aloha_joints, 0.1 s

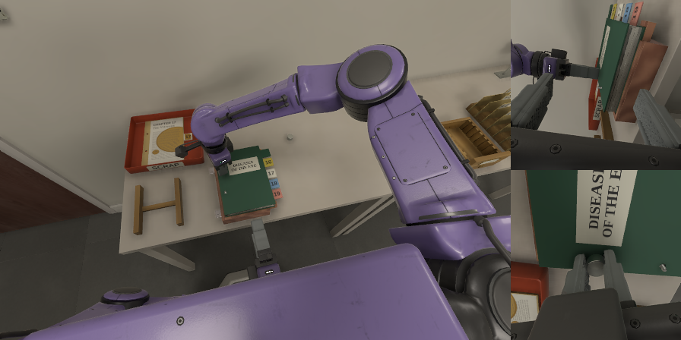R joints 102 6 56 84 -53 -70 163, 484 17 78, 0 0 -100, -96 -29 0, 21. L joints 17 10 74 107 -127 139 -56, 261 -51 97, 100 2 -6, -6 0 -100, 94. Torso joints 736. Base. Head -12 60. Camera 115 -14 684, 48 -10 -87, -21 -98 0
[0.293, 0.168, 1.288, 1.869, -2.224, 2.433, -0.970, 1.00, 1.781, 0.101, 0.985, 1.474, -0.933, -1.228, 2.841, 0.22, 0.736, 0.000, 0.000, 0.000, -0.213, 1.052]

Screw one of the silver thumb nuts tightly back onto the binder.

[0.293, 0.168, 1.287, 1.869, -2.224, 2.433, -0.970, 1.00, 1.784, 0.101, 0.987, 1.474, -0.929, -1.232, 2.840, 0.34, 0.736, 0.000, 0.000, 0.000, -0.213, 1.052]
